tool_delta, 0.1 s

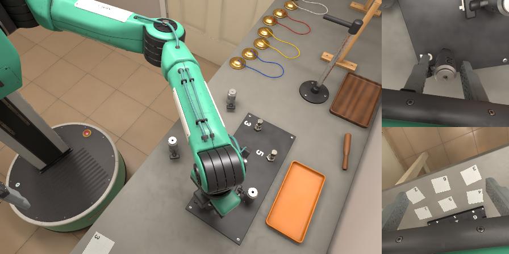R -337 454 75, 0 100 0, 70 0 72, 110. L 46 638 170, -1 100 0, 59 0 -81, 44. Camera 694, 0 86 51, 100 1 0

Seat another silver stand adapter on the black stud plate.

R500500500 L500499482500500500500
